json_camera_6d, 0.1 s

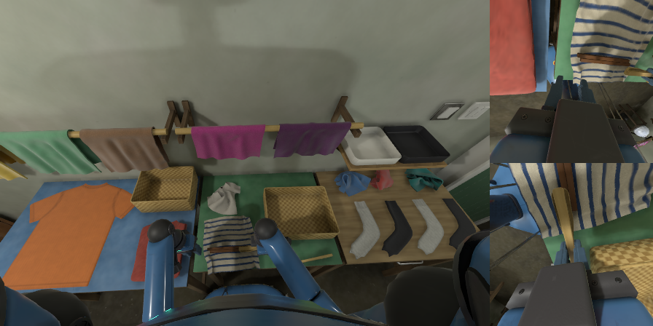R 69 358 797, 0 62 79, -5 -79 62, 14. L -201 352 745, 26 63 74, 96 -21 -16, 33. Base. Head -3 52. Camera 1684, 0 -62 -78
{"right": {"position": [0.069, 0.358, 0.797], "rotation": [-0.999, 0.038, -0.031, -0.049, -0.785, 0.617], "gripper": 0.014}, "left": {"position": [-0.201, 0.352, 0.745], "rotation": [-0.049, -0.752, 0.658, 0.965, -0.206, -0.164], "gripper": 0.033}, "base": [0.000, 0.000, 0.000], "head": [-0.053, 0.900]}

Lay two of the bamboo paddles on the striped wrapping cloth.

{"right": {"position": [0.038, 0.357, 0.797], "rotation": [-0.999, 0.035, -0.035, -0.049, -0.784, 0.619], "gripper": 0.010}, "left": {"position": [-0.201, 0.352, 0.745], "rotation": [-0.049, -0.752, 0.658, 0.965, -0.206, -0.164], "gripper": 0.033}, "base": [0.000, 0.000, 0.000], "head": [-0.053, 0.900]}
